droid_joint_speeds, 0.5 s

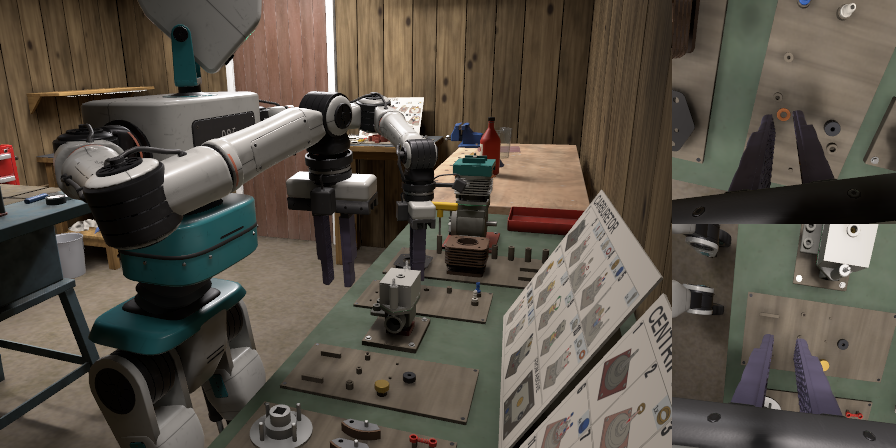R joints 88 39 -75 110 -85 97 -19, 414 -119 159, 0 12 -99, 100 2 0, 24. L joints 95 46 -105 103 -89 79 -98, 455 219 44, -1 0 -100, 43 -90 0, 22. Torso joints 390. Base. Camera 732 -863 480, -38 88 -28, 92 39 -3

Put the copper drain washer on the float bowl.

[-0.16, 0.47, -0.07, 0.33, -0.17, 0.03, -0.18, 0.79, -0.03, -0.01, -0.01, -0.01, -0.03, -0.03, 0.00, 0.83, 0.000, 0.000, 0.000, 0.000]
